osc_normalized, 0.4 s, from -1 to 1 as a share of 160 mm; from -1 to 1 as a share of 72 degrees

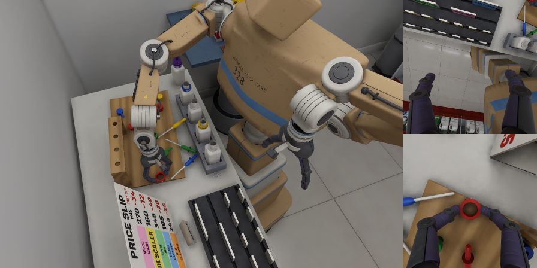R 457 -49 876, 0 21 -98, 100 1 0, 34, tips 0 -25 146, 0 26 146. L 220 270 1206, 0 0 -100, 0 -100 0, 126, tips 0 75 146, 0 -74 147. Base. Camera 608 443 1876, -32 -46 -83, -82 57 0

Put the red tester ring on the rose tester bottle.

[-0.009, 0.005, 0.089, -0.001, 0.001, 0.004, 0.70, 0.000, -0.003, 0.002, 0.000, 0.023, 0.012, 0.000, 0.000, 0.000, 0.000, 0.000, 0.000, -1.00, 0.000, 0.000, 0.000, 0.000, 0.000, 0.000, 0.000, 0.000, 0.000]
